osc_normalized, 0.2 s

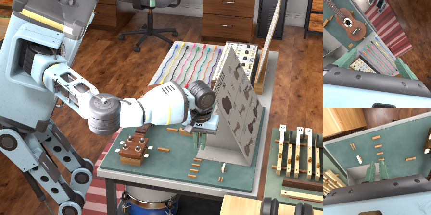R 578 -331 912, 3 14 -99, -98 22 0, 12. L 365 282 1210, 0 0 -100, -42 91 0, 110. Base. Camera 494 -1782 1878, -3 87 -49, 100 4 1

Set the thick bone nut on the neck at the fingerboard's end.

[0.166, -0.104, -0.091, 0.000, 0.000, 0.000, 0.78, 0.000, 0.000, 0.000, 0.000, 0.000, 0.000, -1.00, 0.000, 0.000, 0.000]
